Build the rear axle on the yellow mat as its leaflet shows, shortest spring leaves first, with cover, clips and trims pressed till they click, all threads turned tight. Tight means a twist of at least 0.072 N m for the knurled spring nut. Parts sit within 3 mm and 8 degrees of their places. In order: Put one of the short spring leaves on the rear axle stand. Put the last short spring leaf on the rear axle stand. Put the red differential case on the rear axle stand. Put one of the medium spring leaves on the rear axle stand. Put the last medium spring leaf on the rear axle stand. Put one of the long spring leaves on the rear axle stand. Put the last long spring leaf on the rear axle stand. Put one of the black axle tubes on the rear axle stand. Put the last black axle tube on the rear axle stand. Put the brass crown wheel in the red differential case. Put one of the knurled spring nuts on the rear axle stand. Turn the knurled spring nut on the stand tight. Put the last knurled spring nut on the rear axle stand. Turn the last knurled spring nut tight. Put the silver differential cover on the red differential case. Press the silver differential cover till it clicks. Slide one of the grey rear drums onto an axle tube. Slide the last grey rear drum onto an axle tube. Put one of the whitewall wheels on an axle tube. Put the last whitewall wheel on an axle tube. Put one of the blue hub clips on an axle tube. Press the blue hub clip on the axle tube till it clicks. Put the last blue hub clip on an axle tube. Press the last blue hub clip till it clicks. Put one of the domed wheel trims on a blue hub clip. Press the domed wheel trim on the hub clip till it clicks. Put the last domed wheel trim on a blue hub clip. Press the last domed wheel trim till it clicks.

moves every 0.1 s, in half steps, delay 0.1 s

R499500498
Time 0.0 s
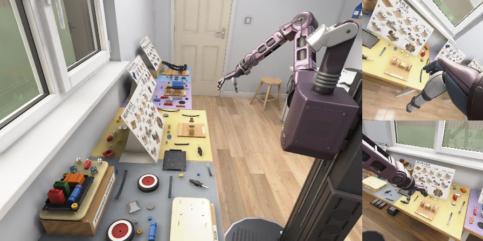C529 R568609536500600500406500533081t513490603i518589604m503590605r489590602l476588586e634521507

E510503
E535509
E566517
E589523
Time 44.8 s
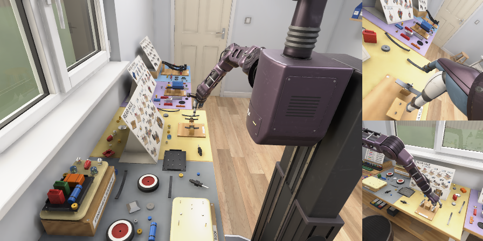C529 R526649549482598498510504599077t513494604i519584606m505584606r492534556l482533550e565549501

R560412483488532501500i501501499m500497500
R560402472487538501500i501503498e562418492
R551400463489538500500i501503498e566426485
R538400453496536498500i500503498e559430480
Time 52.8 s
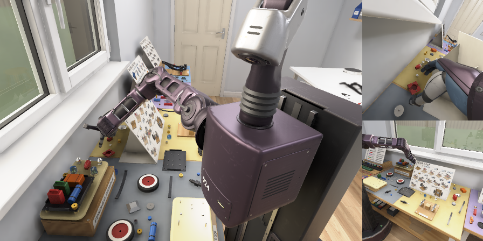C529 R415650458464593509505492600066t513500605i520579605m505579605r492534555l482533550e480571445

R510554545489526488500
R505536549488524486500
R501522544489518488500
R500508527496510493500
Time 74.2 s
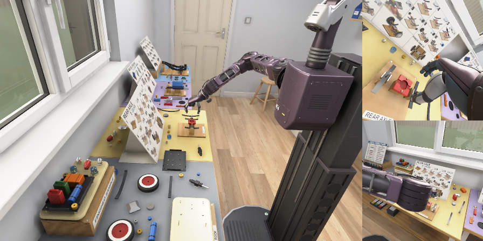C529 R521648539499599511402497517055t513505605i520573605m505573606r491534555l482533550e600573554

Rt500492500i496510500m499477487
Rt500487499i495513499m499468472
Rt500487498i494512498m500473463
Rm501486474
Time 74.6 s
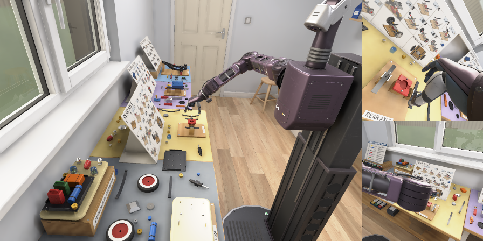C529 R521648539499599511402497517057t513494604i515586605m504541579r491534555l482532550e600573554

Rm501496488
Ri499500500m501498494
Rm500500495
hold
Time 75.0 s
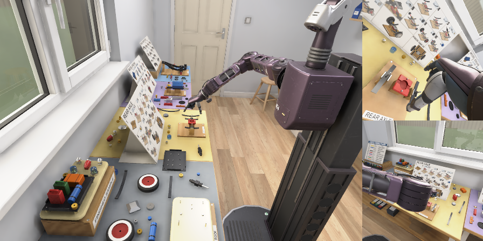C529 R521648539499599511402497517061t513490603i513589604m505536564r491534555l482532550e600573554

R498494486498500499500t500508500i500491500
R491486461494498499500t500514496i500489497
R483480431489496500500t500517489i500488492
R476478402485494500500t500514488i500488487
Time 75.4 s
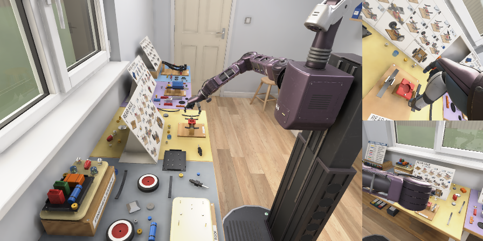C529 R519645531499600507401498516041t513503599i513577601m505537562r491534555l482532550e597574553

R471482382483494499500t500511491i500489490
R470488375483494499500t501510496i501490495e434516477
R469496372486494498500t501508499i501490499e426522469
R466502373487494499500i501495500e423530461
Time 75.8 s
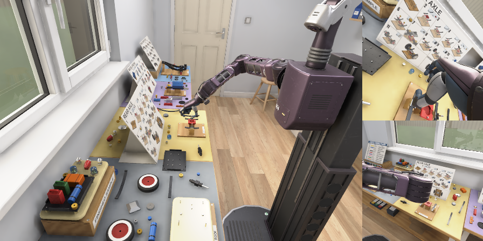C529 R513643506500600495401501511021t514516591i514563592m505537562r491534555l482532550e584578549

R468510374489494500500t500502500i501495500e421536452
R469514372493494501500e420538443
R470520371495494502500e421542432
R469524372t501502500i500499500e423540422
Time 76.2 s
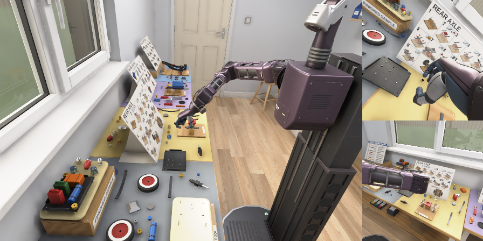C529 R506646479500599489400501507017t514518591i514558592m505537562r491534555l482532550e567586537

R471528373499496502500t500500499i500498499e427540413
R471530373501494503500t500504499i500494498m500500498r500500498l500501499e434540403
R473536374504496502500t500501500i500498500m500499500r501500500l500501500e440540393
R475540375506496501500t501505499i501496499m500500499r500500499l500500499e449538383
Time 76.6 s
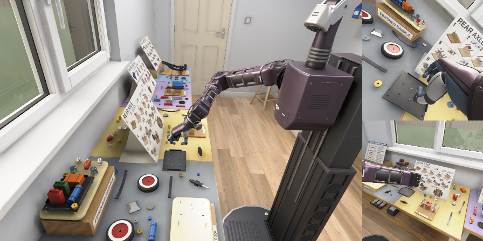C529 R499653452500599490400501504012t514521590i515554591m505537561r492534555l482533549e552594516

R477546380510496502500t500500501i499503501m500500501r500500501l500500501e460534379
R477550389512496503500m500500501e470530375
R480548408513498501500
R485538434510498502500t500499500
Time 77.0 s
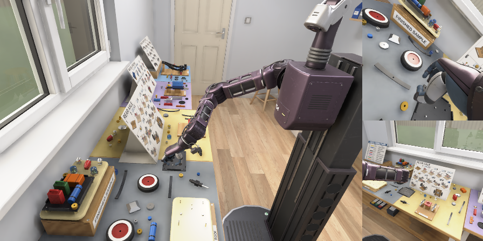C529 R494663429500600497400501502013t514521591i514557592m505536562r492534555l482533550e545600490

R494524460506498501500
R498510484
R501502498
hold
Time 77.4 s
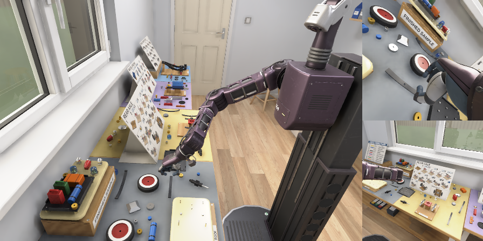C529 R493666424500600500400500501013t514521591i514557592m505536562r492534555l482533550e545602483

hold
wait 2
R502500501
hold
hold
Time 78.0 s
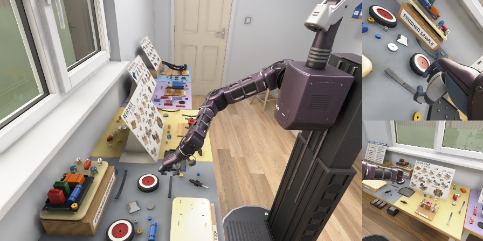C529 R493666425500600500400500501013t514521591i514557592m505536562r492534555l482533550e545602483

hold
R504518482499502502500
R506538468
R506546466502502501500
R504542476502502501500
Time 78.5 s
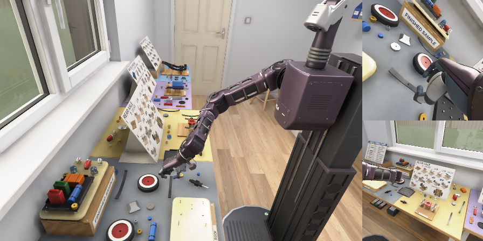C529 R493671421500600500400500502013t514521591i514557592m505536562r492534555l482533550e547606477

R504540486
R502536496
R500522500
hold
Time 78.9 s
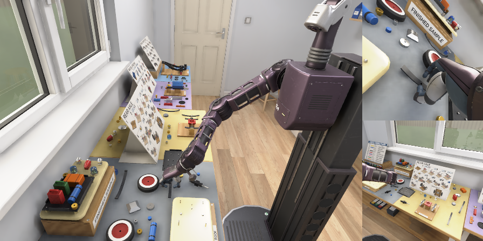C529 R493680418500600500400500503013t514521591i514557592m505536562r492534555l482533550e550609472

hold
hold
R503500499i500501500
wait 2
R501502498t500505500i500496500
hold
